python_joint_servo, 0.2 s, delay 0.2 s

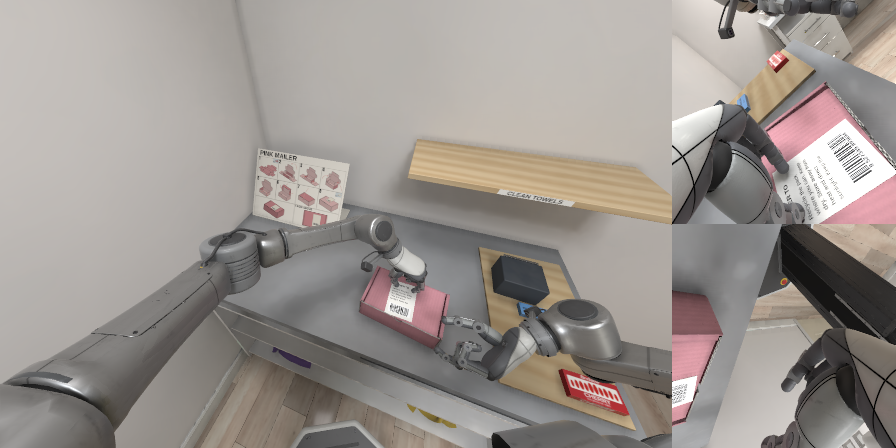R joints -33 90 -21 125 -33 41 -62, 303 -275 166, 55 82 -13, -68 35 -65, 33, tips 13 17 134, 16 85 135, 7 47 80, -11 43 71. L joints 69 4 -75 61 -79 53 115, 476 -263 90, 7 -9 -99, 49 87 -4, 20, tips 14 -25 134, 17 -76 136, 7 -47 80, -11 -44 71. Torso joints 777. Base. Head -7 42. Camera 137 -14 682, 73 -9 -68, -12 -99 0
right.servo_j([-0.568, 1.579, -0.365, 2.188, -0.577, 0.714, -1.074])
right.gripper.move(0.033)
right.move_thumb(0.013, 0.017, 0.134)
right.move_index(0.016, 0.085, 0.135)
right.move_middle(0.007, 0.047, 0.080)
right.move_ring(-0.011, 0.043, 0.071)
left.servo_j([1.206, 0.076, -1.316, 1.069, -1.378, 0.921, 2.005])
left.gripper.move(0.020)
left.move_thumb(0.014, -0.025, 0.134)
left.move_index(0.017, -0.076, 0.136)
left.move_middle(0.007, -0.047, 0.080)
left.move_ring(-0.011, -0.044, 0.071)
torso.move(0.777)
base.move(0.000, 0.000, 0.000)
head.move(-0.120, 0.739)

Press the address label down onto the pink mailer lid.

right.servo_j([-1.086, 1.561, 0.073, 2.221, -0.550, 0.801, -1.198])
right.gripper.move(0.036)
right.move_thumb(0.012, 0.014, 0.134)
right.move_index(0.016, 0.087, 0.135)
left.servo_j([1.206, 0.077, -1.317, 1.070, -1.380, 0.921, 2.006])
left.move_index(0.016, -0.076, 0.135)
left.move_middle(0.007, -0.047, 0.081)
torso.move(0.776)
head.move(-0.117, 0.740)
